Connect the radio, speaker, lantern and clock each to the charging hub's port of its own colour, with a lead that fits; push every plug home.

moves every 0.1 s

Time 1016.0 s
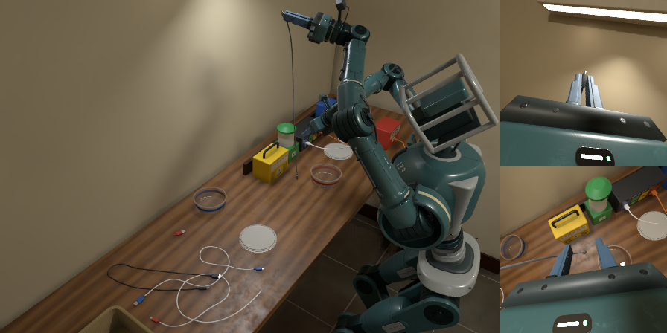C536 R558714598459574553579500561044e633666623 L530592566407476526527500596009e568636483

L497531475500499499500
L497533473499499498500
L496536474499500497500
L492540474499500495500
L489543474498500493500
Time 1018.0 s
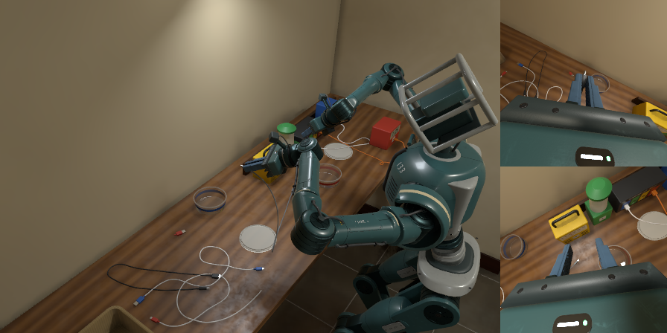C536 R558714598459574553579500561044e633666623 L499697518417547528532500595009e540678428

L473550506495508487500
L473548509495509487500
L473548511495509487500
L474546511495509488500e494510513
L476541510495508489500
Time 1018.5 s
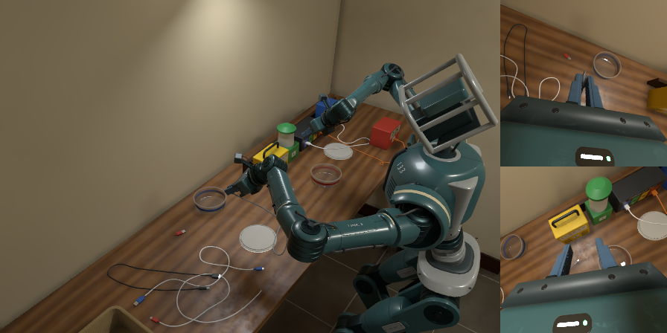C536 R558714598459574553579500561044e633666623 L486721523434567534545500589009e537686430

L481530508496507492500
L488520505497505495500
L494509502498502498500
L498502501
hold
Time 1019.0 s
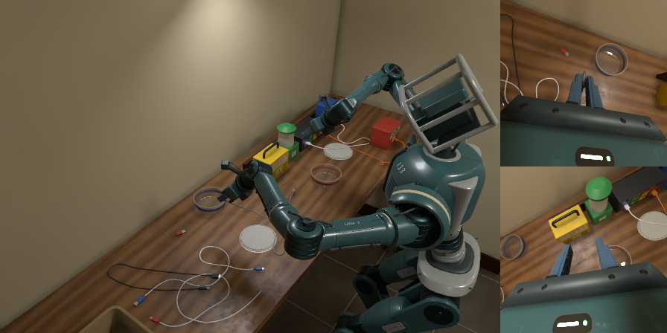C536 R558714598459574553579500561044e633666623 L480731525442574534551500586009e536689435

hold
hold
hold
hold
hold
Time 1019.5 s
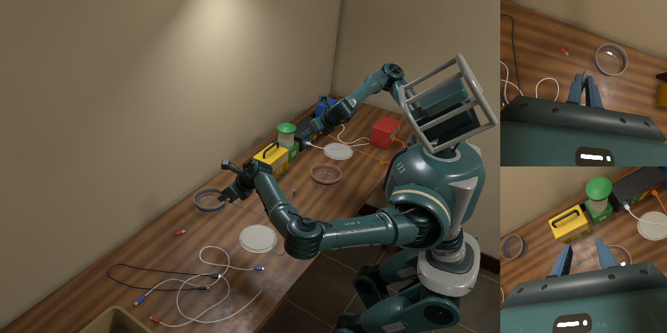C536 R558714598459574553579500561044e633666623 L480731525442574534551500586009e536689435

hold
hold
hold
hold
hold
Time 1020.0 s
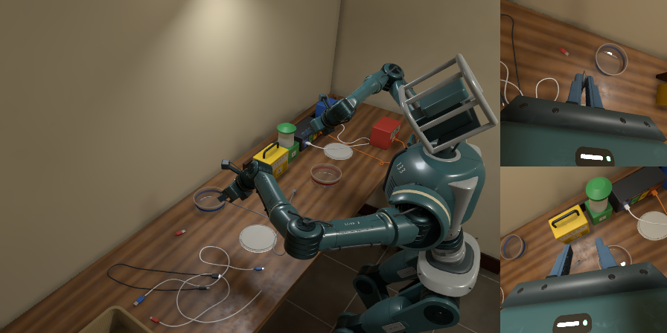C536 R558714598459574553579500561044e633666623 L480731525442574534551500586009e536689435

hold
hold
hold
hold
hold
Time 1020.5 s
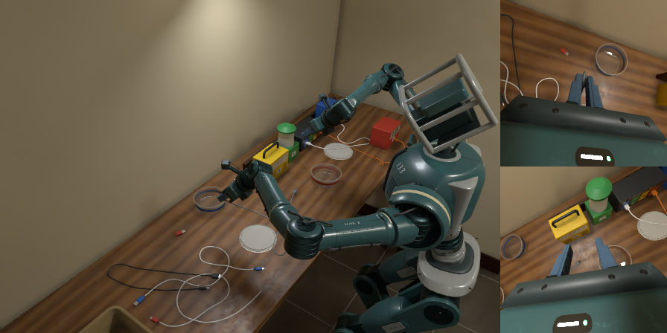C536 R558714598459574553579500561044e633666623 L480731525442574534551500586009e536689435

hold
hold
hold
hold
hold
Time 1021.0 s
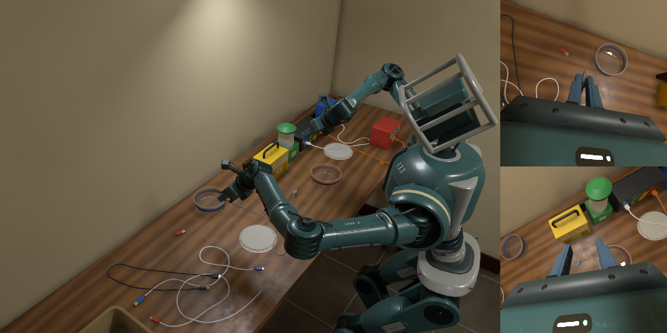C536 R558714598459574553579500561044e633666623 L480731525442574534551500586009e536689435

hold
hold
hold
hold
hold
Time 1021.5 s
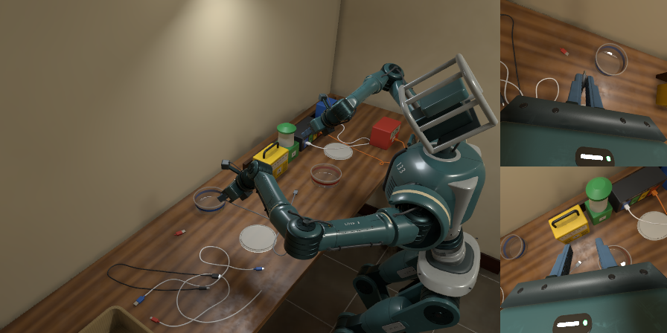C536 R558714598459574553579500561044e633666623 L480731525442574534551500586009e536689435

hold
hold
R498502496499503499500
R496505492498506498500
R493508488496509497500
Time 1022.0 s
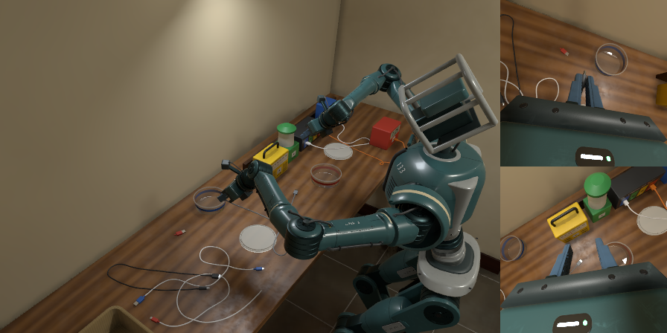C536 R557715596463576554582500557044e630666622 L480731525442574534551500586009e536689435

R491511485494512497500
R490512482494515497500
R490513480493515496500
R490513479493515497500
R489513479493515498500
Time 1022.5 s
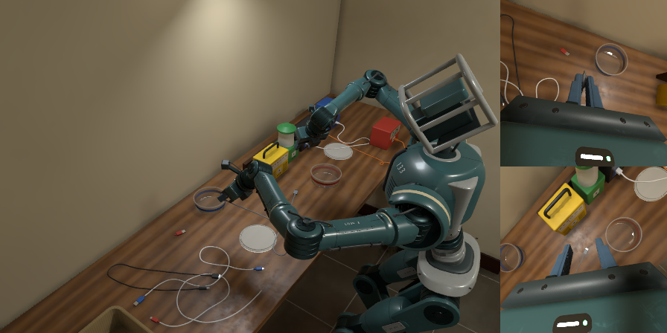C536 R552721587481583552594500534044e615668612 L480731525442574534551500586009e536689435

R489513479493515498500
R489513479493516498500
R489515480493516498500
R490518483495515499500
R492525488499516500500
